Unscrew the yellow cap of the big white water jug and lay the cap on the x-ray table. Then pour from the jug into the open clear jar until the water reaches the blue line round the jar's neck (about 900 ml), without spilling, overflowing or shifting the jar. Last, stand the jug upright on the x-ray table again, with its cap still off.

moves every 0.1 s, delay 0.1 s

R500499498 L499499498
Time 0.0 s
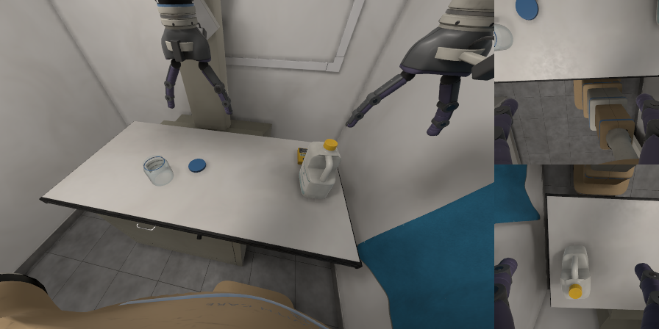C547 R571549319500600500402500519126t500426646i500574647e576486262 L471552343500600500598500481126t500575646i500426647e447490291

L500501498
L501505498
L503512498498499500500
L507520499496498500500
R499500498 L511528499495497499500e504515513
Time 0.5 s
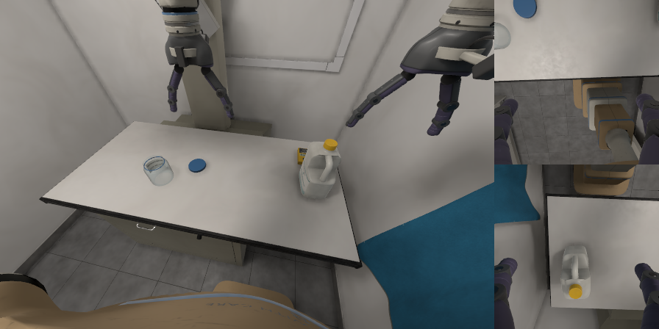C547 R571549319500600500402500519126t500426646i500574647e576486262 L471555343500600498598500481126t500575646i500426647e447491292

L515537497494496499500e501518516
L518544495493495498500e501522519
L523551492492494497500e502529522
L528557487490493495500e501534524
L534562480489491494500e500539524
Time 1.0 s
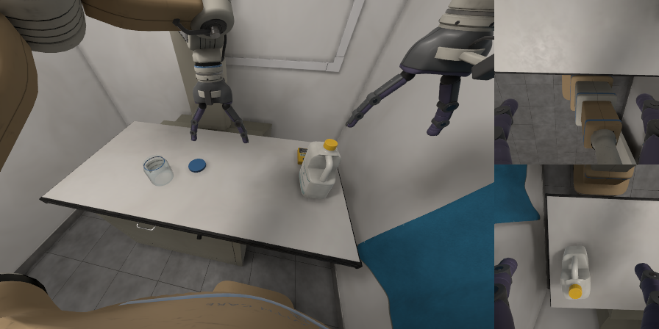C547 R571549318500600500402500519126t500426646i500574647e576486262 L482578341503599484599495491126t500575646i500426647e448501301

L539564473487488493500e500543523
L545564464485485491500e499548521
L551561455482482490500e498554519
L556557447479478489500e496559516
L559546442476474489500e494561512
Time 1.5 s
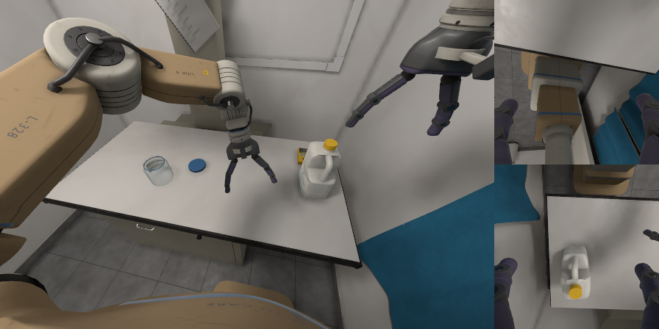C547 R571549318500600500402500519126t500426646i500574647e576486262 L505611323522589461597484518126t500575646i500426647e448524312

L563536436471470489500e492567506
L563520438467467489500e489568501
L562506443461464490500e487569494
L559493451455461492500e486570488
L553481463449460494500e485570480
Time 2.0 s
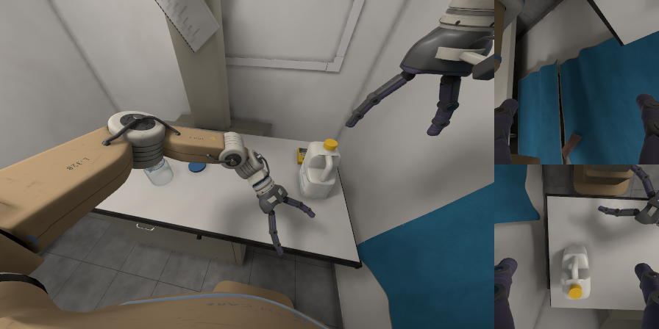C547 R569546317500600500402500520126t500426646i500574647e573483260 L532619295557559443574493567126t500575646i500426647e442552314

L544473480445460495500e483567474
L533470498441461495500e482564467
L521471514437462494500e481561461
L508476520435466493500e481555455
L496484514435473493500e483549451
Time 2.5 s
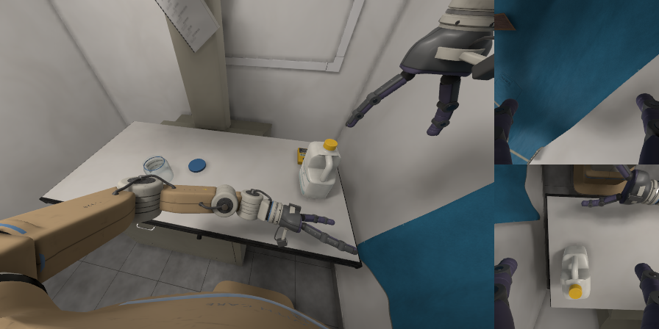C547 R569546317500600500402500521126t500426646i500574647e573483261 L555605289596499472519576563126t500575646i500426647e434585301

L488491509438479492500
L482497511440481491500
L476503515442482491500
L471509516446483490500
L467514516450483489500e486517452
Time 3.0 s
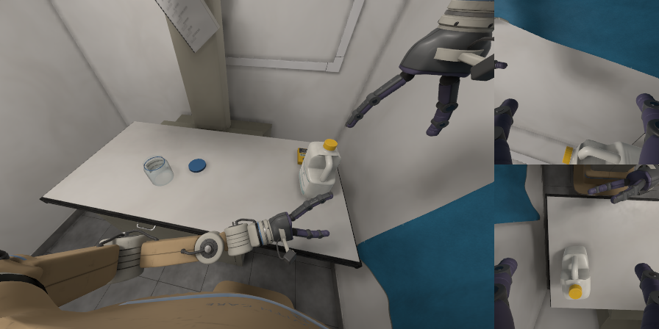C547 R574549318500600500402500520126t500426646i500574647e578486262 L552605299596483522523592469126t500575646i500426647e430608275

L464518515453483488500
L462521513456483488500
L463522510462484489500
L464522507467485490500
L467520504472486491500
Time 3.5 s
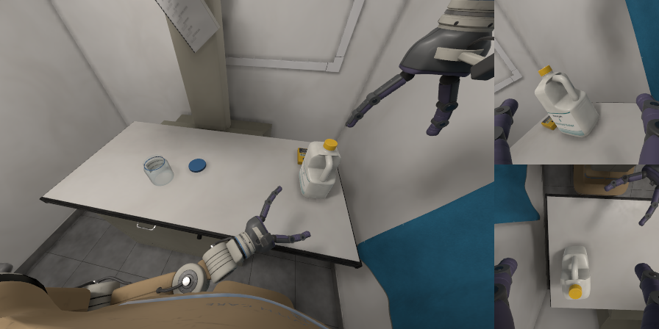C547 R574549319500600500402500520126t500426646i500574647e578486263 L533616307582497557553539425126t500575646i500426647e423614251

L470519501476487492500
L474516500480489493500
L479512500485491495500
L485509499489494496500
L491505499493496498500
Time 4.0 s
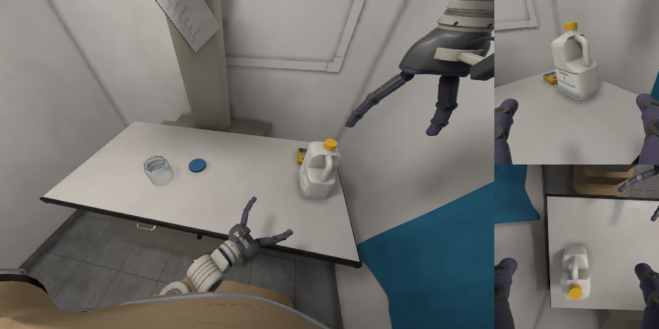C547 R574549319500600500402500520126t500426646i500574647e578486263 L519625309571512570570504428126t500575646i500426647e419613238

L496502499
hold
hold
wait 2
L500498498
L500497497
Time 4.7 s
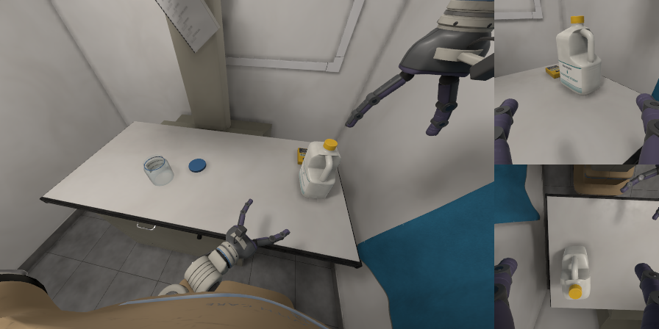C547 R574549319500600500402500520126t500426646i500574647e578486263 L518627309569514571571500430126t500575646i500426647e418613236

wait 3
Lt500501500i500499500
Lt500507496i500493496
Lt500516490i500483491
Lt500522484i500476485
Lt500520484i500479485
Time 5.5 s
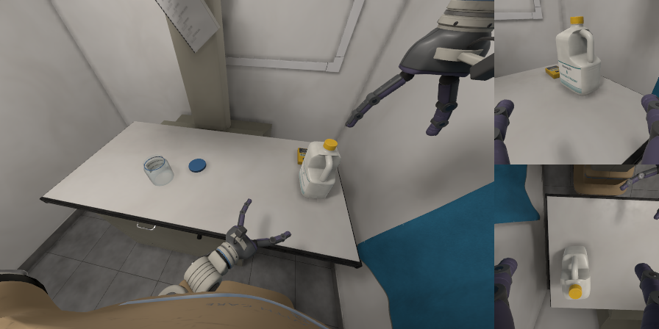C547 R574549319500600500402500520126t500426646i500574647e578486263 L518626308569514571571500430126t500582642i500419643e418613235

hold
Lt500504496i500494495
hold
hold
R501503503502500500500t500509500i500491500
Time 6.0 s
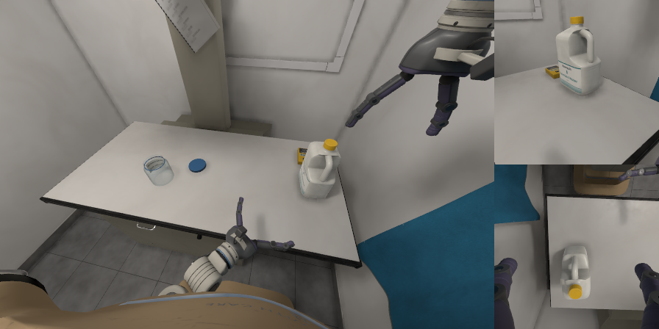C547 R574549319500600500402500520126t500426646i500574647e578486263 L518626308569514571571500430126t500602626i500398629e418613235

R502509509505499499500t500512500i500488500e514502500
R504518517509499498500t500511500i500489500e523505501
R505523523512498498500t500508499i500490499
R506529530514498499500t500506500i500489500
R506532534516498498500t500505500i500489500
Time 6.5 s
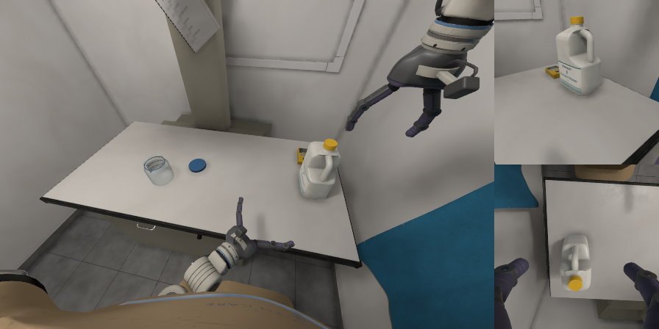C547 R575556326502599510402500518103t500440646i500559647e586488263 L518626308569514571571500430126t500601627i500397628e418613235

R506534535517498498500t500506500i500495500
R506534536518498498500t500507500i500496500
R507535536518498498500t500508500i500496500
R507534535518498497500t500500501i500492500
R507532532516498497500t500512500i500474497
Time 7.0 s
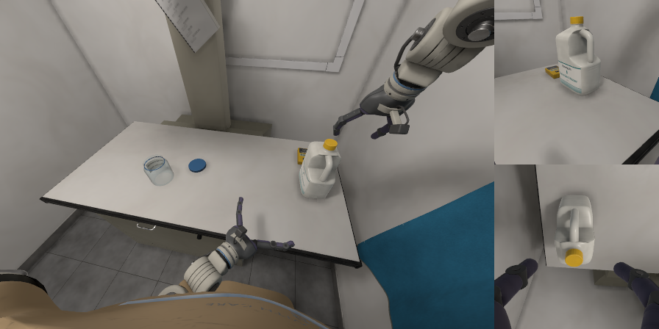C547 R579573345505593537401499514082t500450646i500549647e598499269 L518626308569514571571500430126t500601627i500397628e418613235

R506528528514498498500t500502500i500500499
R505520521511498499500t500499499i500505500
R503513514508499499500t500497499i500512501e509520507
R501506507505500499500
hold
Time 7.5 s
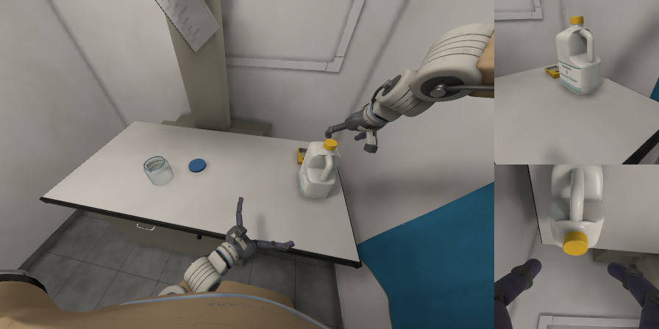C547 R581586359506583556401500511074t500453646i500543647e602510274 L518626308569514571571500430126t500601627i500397628e418613235

R500499499
hold
R500501501
R501517512e497520511
R502533522e492534519
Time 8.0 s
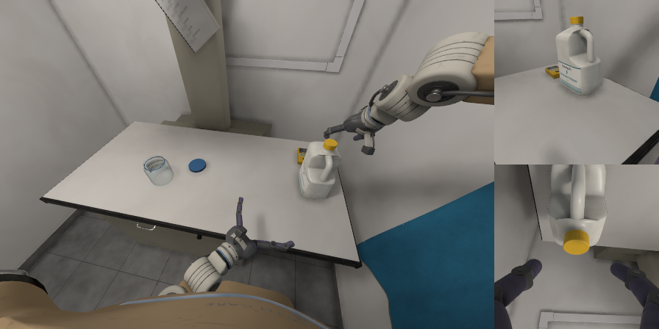C547 R582587360507582557401500511076t500453646i500546647e603511275 L518626308569514571571500430126t500601627i500397628e418613235

R502537524
R502530519
R501521513
R500513508
R500506504
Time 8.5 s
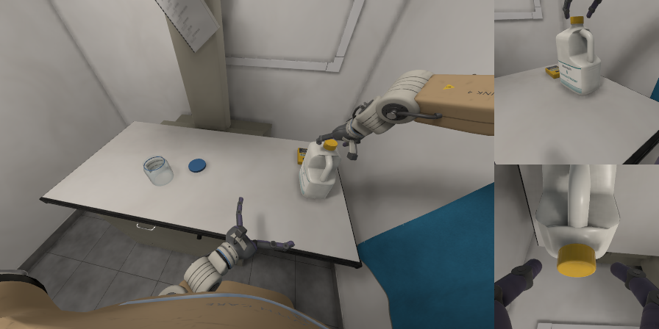C547 R580604370506582557401500511076t500453646i500546647e596526282 L515627308569514571572500430126t500601627i500397628e416614234

hold
hold
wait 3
R499497498
R499497497
hold
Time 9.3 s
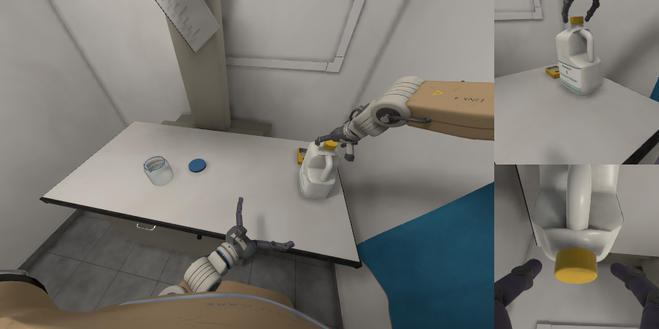C547 R583605371507582557401500511076t500453646i500546647e598527283 L518626308569514571571500430126t500601627i500397628e418613235

hold
hold
Rt500506500i500495500
hold
Rt500505500i500495500
Rt500505500i500495500
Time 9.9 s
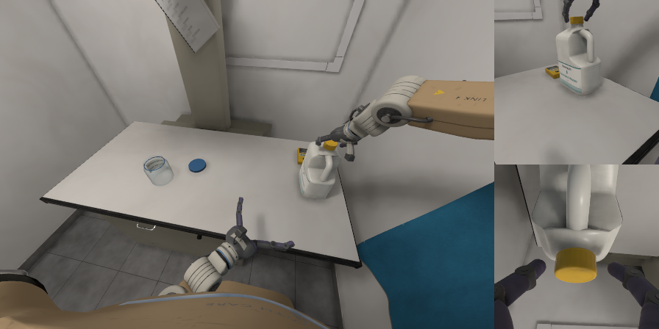C547 R583604371507582557401500511067t500458646i500542647e598527283 L518626308569514571571500430126t500601627i500397628e418613235

Rt500505500i500495500
Rt500505500i500495500
Rt500505500i500495500
Rt500505500i500495500
Rt500505500i500495500
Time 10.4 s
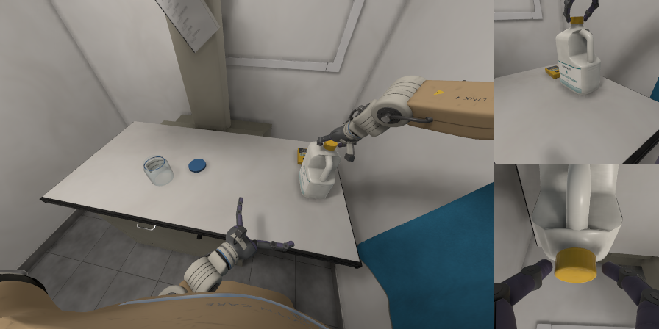C547 R583604371506582557401500511053t500466646i500535647e598527283 L518626308569514571571500430126t500601627i500397628e418613235

Rt500504500i500495500
Rt500499500i500495500
R499498499t500499500i500495500
Ri500494500
Rt500512497i500483495
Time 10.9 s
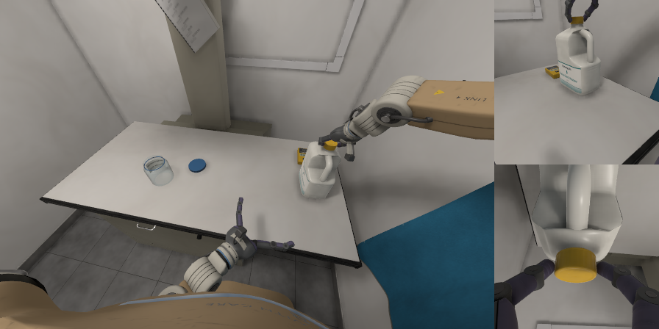C547 R585598372506582557401500511045t500467646i500529647e600520284 L520620308569514571572500430126t500601627i500397628e421606234

Rt500526492i500466486
Rt500537484i500453472
Rt500535485i500453473
Rt500536484i500452472
Rt500535485
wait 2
R499494498
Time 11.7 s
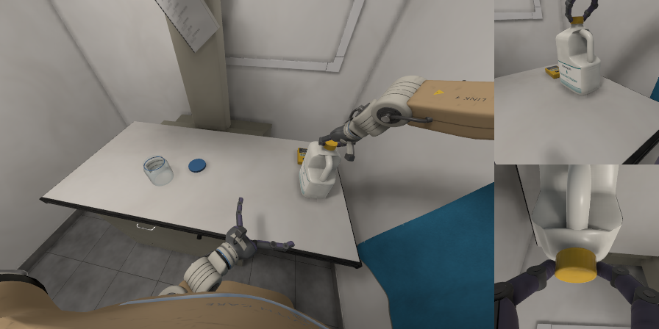C547 R578602370507582557401500512039t500471645i500527646e592524282 L513624307570514570571500429126t500601627i500397628e412610235

R498489497
R497482497500500500500
R495476496499501501500
R491476491497504502500
R485478485495506502500
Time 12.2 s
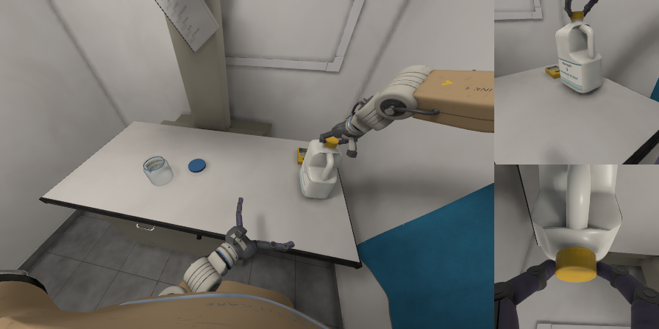C547 R577597368507583555401499513039t500471645i500527646e592522281 L512624307570514570571500429126t500601627i500397628e412610234

R480484481493508503500
R478489480492509504500
R477494479491510504500
R478495479491510504500
R477494478491510504500
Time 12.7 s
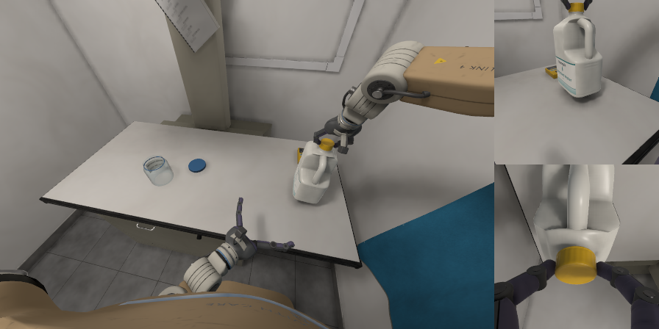C547 R568593360509590543404496528039t500471645i500527646e585517282 L512624307570514570571500429126t500601627i500397628e412610235

R477494477490510504500
R477494478490510504500
R476495478490510505500
R477495478491510505500e478499503
R478495478491510504500e477494500
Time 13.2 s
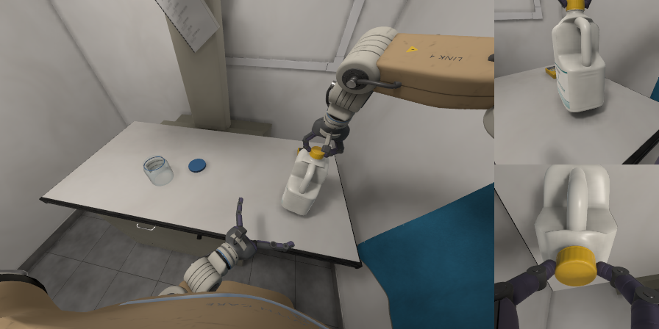C547 R558597350508596526411495545039t500471645i500527646e578520285 L515627308569514571572500430126t500601627i500397628e416614234

R479494478491510504500e477493499
R479494478490509505500e478495499
R478495477490510505500e479497499
R479496479491510504500e481501500
R482501481492508504500e486503501
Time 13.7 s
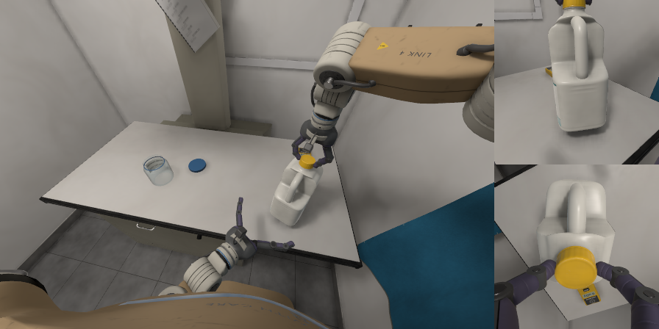C547 R546597340504600509421498561039t500471645i500527646e568518285 L515627308569514571572500430126t500601627i500397628e416614234

R487506485493506503500e491504500
R493508489496504502500e495504501
R498507494498502501500e498506502
R500505496e499506502
R500504497e499504501
